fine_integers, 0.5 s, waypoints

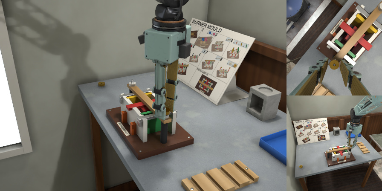R 955 -68 149, 0 0 -100, 84 54 0, 42. Base. Camera 580 -729 571, 37 81 -45, 91 -41 0
95546,-6847,14854,-15046,-27530,41,4245,0,0,0

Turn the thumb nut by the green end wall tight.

95556,-6859,14875,-15124,-27488,37,1749,1,0,0
